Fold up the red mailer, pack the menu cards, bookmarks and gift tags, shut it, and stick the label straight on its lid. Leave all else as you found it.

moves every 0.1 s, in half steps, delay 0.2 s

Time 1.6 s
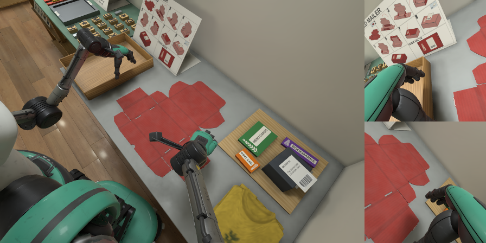C558 R517644313500600501549499587096t515488623i521606624m504606625r487607622l472604602e509555216 L442646411500600500451500413096t515512623i521394624m504394625r487393622l472396602e375648351

hold
B497502496
B489508484
B479515470
B470522457
B463527447
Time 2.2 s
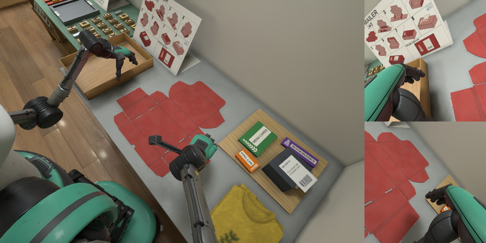C558 R515645305500600500553500585096t515488623i521606624m504606625r487607622l472604602e502555208 L445647408499600500447499415096t515512623i521394624m504394625r487393622l472396602e374648350

B458530440
L498500500 B457532438
B460531441
B464527447
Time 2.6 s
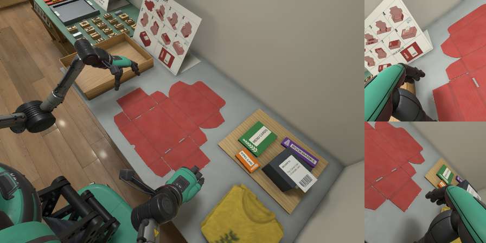C558 R502644280500600501565499576096t515488623i521606624m504606625r487607622l472604602e480555190 L448646391500600500435500424096t515512623i521394624m504394625r487393622l472396602e370648347

B471521457
B480514471
B490507486
hold
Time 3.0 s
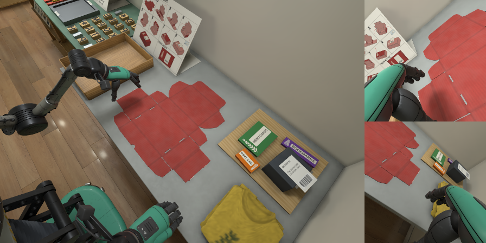C558 R486644258501600501576499565096t515488623i521606624m504606625r487607622l472604602e449555171 L449645377500600500425500434096t515512623i521394624m504394625r487393622l472396602e366648343

hold
hold
hold
hold
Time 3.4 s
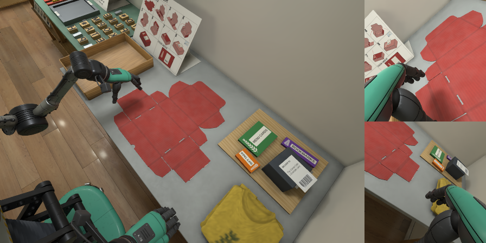C558 R485645257500600501577500564096t515488623i521606624m504606625r487607622l472604602e444555169 L450646376500600500424500435096t515512623i521394624m504394625r487393622l472396602e365649343

hold
hold
hold
Ri499500500m500496500
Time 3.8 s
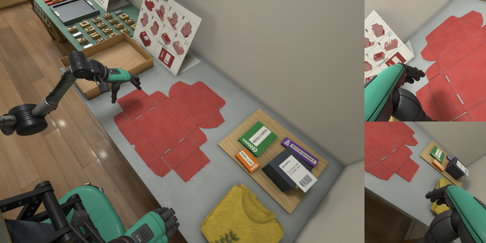C558 R485644257500600501577499564096t515488623i521606624m504606625r487607622l472604602e444555169 L449646376500600500424500435096t515512623i521394624m504394625r487393622l472396602e365648343

Ri497500500m500476497r500484501l500495502
Ri496500500m501450480r500456492l502471507
Ri495500500m502446456r502439465l506443491
Rm502468458r503455448l507443463
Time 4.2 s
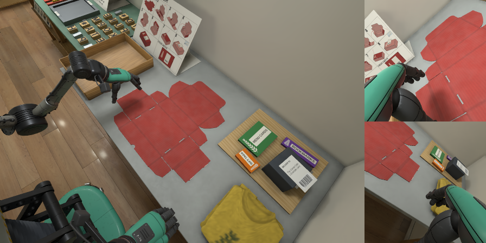C558 R485644257500600501577499564088t515488623i518605624m504577620r487585622l472593607e444555169 L449646376500600500424500435096t515512623i521394624m504394625r487393622l472396602e365648343

Rm501489476l504470455
Rm500498493l500494469
Rm500499495l500500491
Rr500500496l501500496
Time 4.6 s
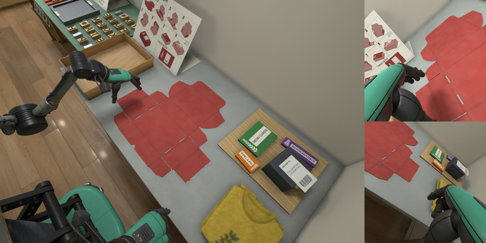C558 R485644257500600501577499564072t515488623i515605624m506544579r490540570l478539564e444555169 L449646376500600500424500435096t515512623i521394624m504394625r487393622l472396602e365648343

hold
Rr500500498
Rr500500499
hold
hold
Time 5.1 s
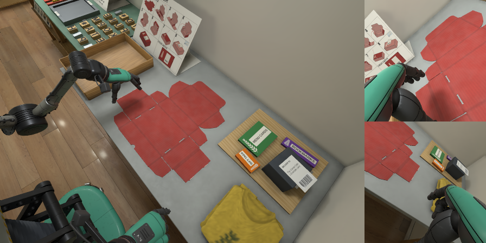C558 R485644257500600501577499564072t515488623i515605624m506543575r490540566l479539560e444555169 L449646376500600500424500435096t515512623i521394624m504394625r487393622l472396602e365649343

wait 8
R504496502502500500500
R515494507504500498500
R529490510508500493500e511526487
R541484513511502491500e513538481
R551480516515502491500e515546481
R560480520515502491500e521556482
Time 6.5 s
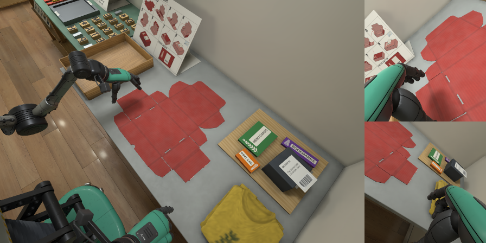C558 R490643259503600505577494564072t515488623i515605624m506543575r490540566l479539560e446560167 L449646376500600500424500435096t515512623i521394624m504394625r487393622l472396602e365648343

R570478523517504489500e527566484
R578480522519506487500e529576486
R584482522521506484500e529584492
R584486526521506484500e532592502
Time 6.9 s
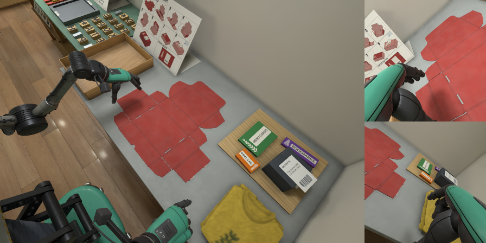C558 R504638263511598516577481561072t515488623i515605624m506543575r490540566l479539560e451574163 L449646376500600500424500435096t515512623i521394624m504394625r487393622l472396602e365648343

R584494530519506485500e535598511
R585502534517506487500
R581508540515506487500
R574516549513506489500
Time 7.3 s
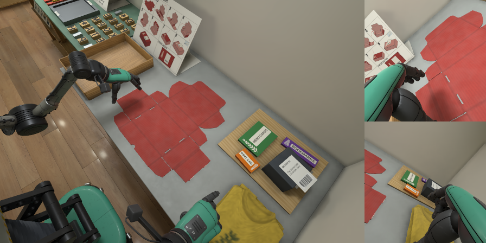C558 R520637268521594528577467555072t515488623i515605624m506543575r490540566l479539560e457589164 L450646376500600500424500435096t515512623i521394624m504394625r487393622l472396602e365648343

R565520559511506489500e535590562
R555526570507504489500e532578572
R542528579505502490500e528572580
R531526586503502492500
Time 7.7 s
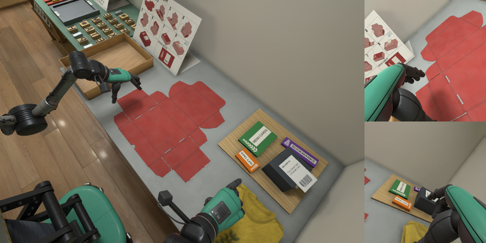C558 R538641281530589536576455548072t515488623i515605624m506543575r490540566l479539560e466614179 L449646376500600500424500435096t515512623i521394624m504394625r487393622l472396602e365649343

R519528593501500492500
R509520596499498490500
R499518596497496490500
R493512593495496492500
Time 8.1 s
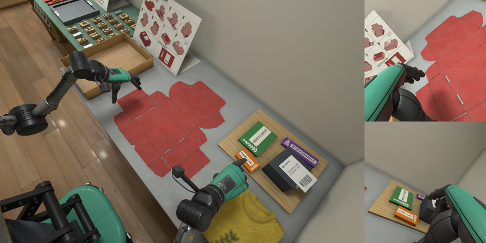C558 R544647301534586537573451548072t515488623i515605624m506543575r490540566l479539560e471626198 L450646376500600500424500435096t515512623i521394624m504394625r487393622l472396602e365649343

R486508585495496492500
R484504575497496492500
R483502563497496492500
R484500551498496494500
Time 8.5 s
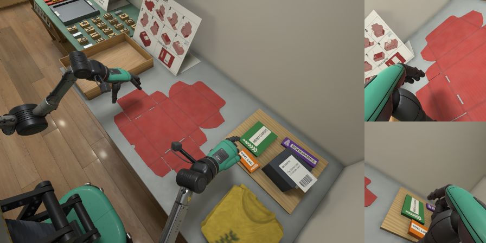C558 R543650320538586535568449552072t515488623i515605624m506543575r490540566l479539560e471631215 L450646376500600500424500435096t515512623i521394624m504394625r487393622l472396602e365649343

R487500537498496496500
R494498523498498496500
R497498510
hold
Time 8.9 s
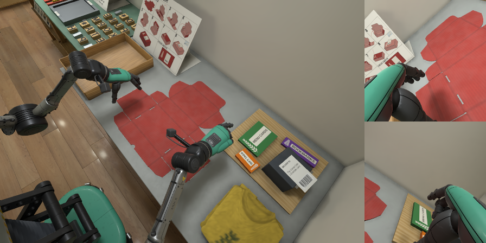C558 R540650331540585535565447555072t515488623i515605624m506543575r490540566l479539560e471631223 L449646376500600500424500435096t515512623i521394624m504394625r487393622l472396602e365649343

hold
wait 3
R498498498
hold
hold
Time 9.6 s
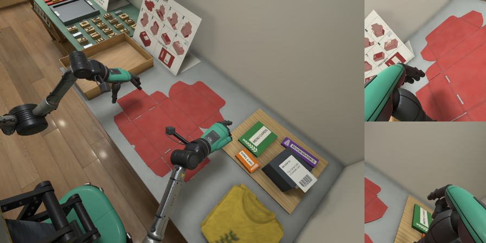C558 R540650331540585534564447555072t515488623i515605624m506543575r490540566l479539560e471631223 L449646376500600500424500435096t515512623i521394624m504394625r487393622l472396602e365649343

hold
hold
R504540504t500503501i500492502 L515514537509500489500t500498501i500502501m500503500r500503500l500502501
R508578505t500508502i500486502 L532528574520500476500t500492501i500508501m500508500r500508500l500506503
R509584507t500511501i500486500 L537536589524500472500t500489501i500511501m500512500r500512500l500508504
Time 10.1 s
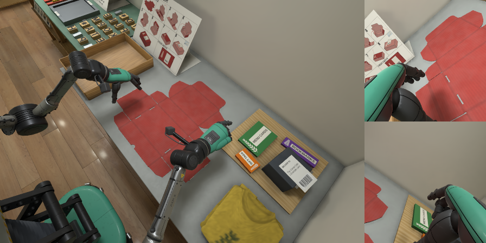C558 R540653331540585534564447555070t515488623i515603624m506543575r490540566l479539560e470632224 L451647379503600503424504436096t515512623i521395624m504394625r487394622l472396603e364649343

R508568505t500512500i500496500 L539534589524500472500t500488500i500512500m500512500r500512500
R506558504t500506499i500499500 L537534587524498470500t500495501i500501500m500501500r500506500l500505502
R504550504t500508501i501488499m500500498r500501499l500501499 L537536587526498470500t500482501i500508501m500504500r500504500l501505502
R502530502t500502500i500497499m500500499r500501500 L536538583524500472500t500498500i500501500m500501500
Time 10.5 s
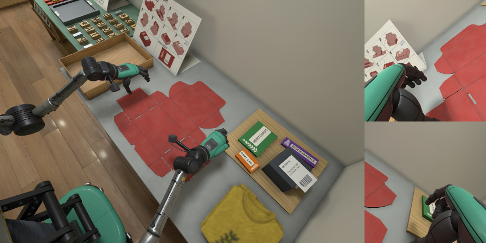C558 R542669333540585534564447556051t515502624i515592625m506543575r490540566l479539560e466637227 L460654398523595519427530438076t515499624i521407626m504407625r488408622l472405607e360651344

Rt498501499 L534540576522500474500t500487499i500507500m500505500r500502500l500502501
Rm500500501l500500501 L524546556517500481500t500506499i500498499m500502500
L515552533509500489500t500498500i500502500m500503500
L509554515t500507500i500499500m500501500
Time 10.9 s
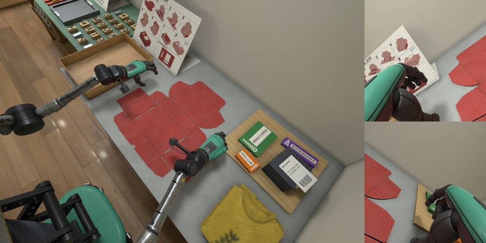C558 R542673333540585534564447556046t514505624i515588624m506543573r490541566l479540559e465639229 L467662414537587532434549443062t515488625i521412626m504410625r488410622l472408608e360650344

Rt501500500 L506548506
L502530502
hold
Rt501500500 Lt500502500
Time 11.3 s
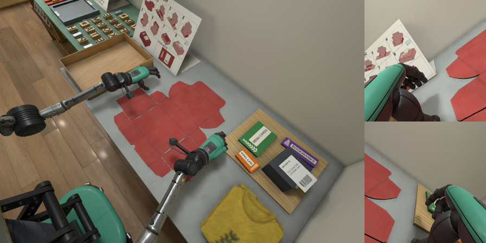C558 R542673333540585534564447556047t514504624i515589624m506543574r490541566l479539560e465639229 L469672417540585534435553445067t515494625i521411626m504411625r488410622l472408608e362650343

Lt500504500
Lt500504499
Lt500505499
hold
R502500502 Lt500505500
Lt500506500
hold
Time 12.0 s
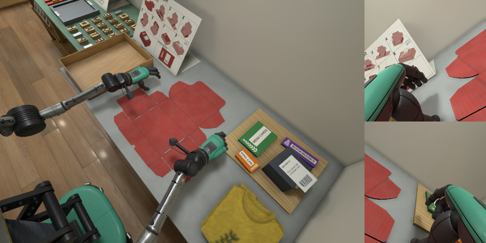C558 R542673333540585534564447556047t515504624i515589624m506543574r490541566l479539560e465638229 L469672417540585534435553445067t515493624i521411626m504411625r488410622l472408608e362650343

Lt500506500
Lt500507500
hold
R500504500 L498510500t500507499
R500508500 Lt500508499
R500510500 L498512500500500500500
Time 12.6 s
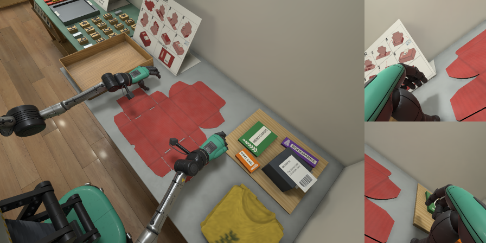C558 R542673333540585534564447556047t515504624i515589624m506543574r490541566l479539560e465639229 L469672417540585534436553445067t515494625i521411626m504411625r488410622l472408608e362650343

R500510502t499500500
R500512502 L500512500t500509499
Rt499499500
Lt500510499
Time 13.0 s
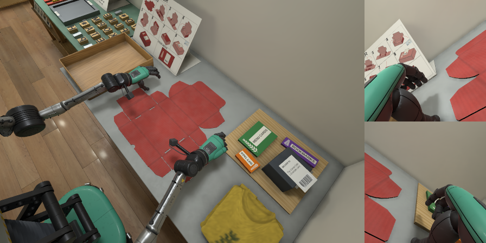C558 R542674333540585535564447556046t514505623i515589624m506543574r490541566l479539560e465639229 L469672417541585534436553445067t515494624i521411626m504411625r488410622l472408608e362650343

Rt499498500
Lt500510499
Lt500511499
R500508498502502500500t499497500 L496510498
R493506492 L487508493500498502500
R483504481t500496499 L477508484
R468502468498500500500t500494499 L464506471498500504500t500511499
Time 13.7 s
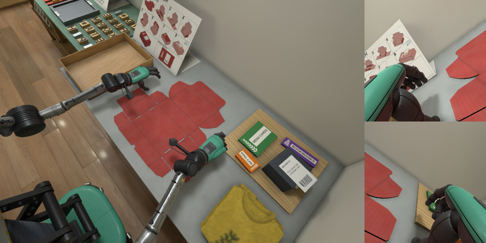C558 R541674333540585535565447555045t513506623i515589624m506543574r490541566l479539560e465639229 L469672417541585534436553445068t515495624i521411626m504411625r488410622l472408608e362650343

R457502459t501493499 L455506461
R453504457498500502500 L453506457498500504500t500509499
R455504457496500504500 L451508460496500504500
R455506459t500495500 L453506459t500506499
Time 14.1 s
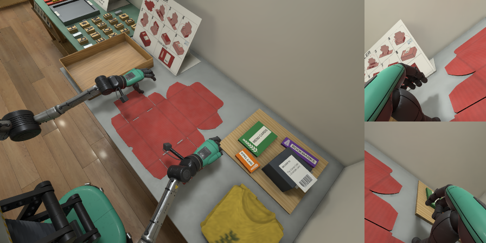C558 R534674326540585534565448555046t514505623i515589624m506543574r490541566l479539560e463643217 L461672410539586534435552444071t515497624i521411626m504411625r488410622l472408608e352657338

R453506459496500502500 L453506459496500504500
R453506457496500502500t499495500 L453506459496500504500t500504499
R453506457496500504500 L455504459496500504500t500503499
R455506459 L457504461
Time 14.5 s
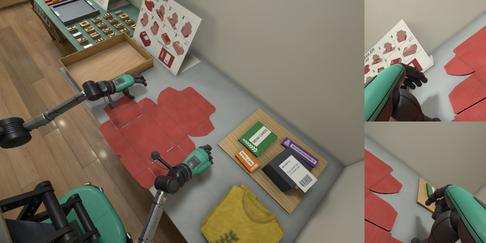C558 R524674317538587532566450556046t514505623i515589624m506543574r490541566l479539560e460645206 L451672401537587532434549443072t515498624i521411626m504411625r488410622l472408608e342661333

R461506465496500502500t498496500 L461504467498500502500t500501500
R470506472 L470504476t499500500
R481504483t498496499 L483502485t500500499
Rt498496499
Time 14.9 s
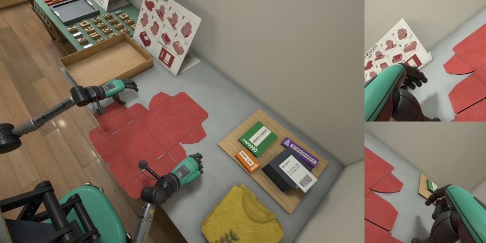C558 R516675310536588531567452557046t514505623i515589624m506543574r490541566l479539560e458644198 L443672394536588531433547443071t515498624i521411626m504411625r488410622l472408608e335664330

Lt500501500
Rt500498500 L500500500
Rt499498500 Lt500499501
R500490500t502502496i500495491 L500486500t500499500
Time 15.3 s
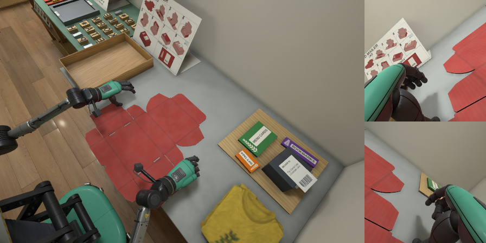C558 R513675308536588531567453557046t512505622i515589624m506543574r490541566l479539560e457644196 L441673392535588531433547443070t515496623i521411626m504411625r488410622l472408608e333664329

R502464502500498500500t503508489i501490483 L502458500500502502500t500498500
R498452506496484500500t504511485i501490485 L507446485498516506500t500500501
R489466509488462503500t502512489i501491493 L513462459497536516500
R483484511482448505500t501505494i501496498 L516482441498552522500
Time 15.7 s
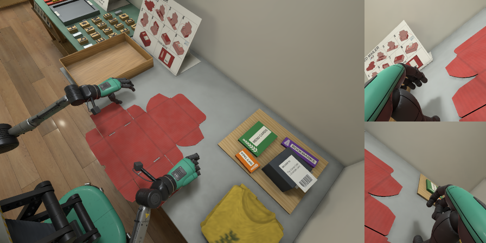C558 R513670308535588531566453558035t514511615i516579611m506543574r490541566l479539560e458643196 L442667392535589530431546444068t515495624i521411626m504411625r488410622l472408608e334663330

R483496513482444505500t500503498i500497500 L517496433498558524500
R483504513482442505500t500500499 L517504431496558524500
R485506511482442505500t500504499i500495499m500500499r500500498l500500498 L517506431496558524500
R485504511484442507500t500501500i500499500m500501500r500499500l500499500 L517506431496560524500
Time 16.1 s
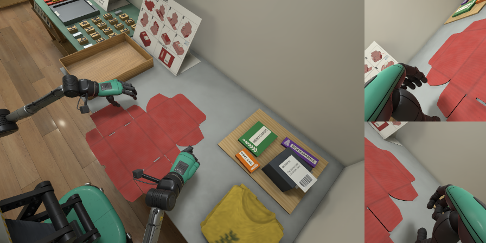C558 R510668311521593529541464584024t516519606i516573608m506543574r490541566l479539560e467631194 L445664379528594517409532474069t515495625i521411626m504411625r488410622l472408608e332657343

R485506513484442507500t501503500i501496499m500500499r500500499l500500499 L517506431496560526500
R483510515484442505500t501500500i500502500m500500501r500500501l500500501 L519506430496558526500
R483514515484442505500 L521506430494558525500
R487520517486444503500 L519514434496552520500
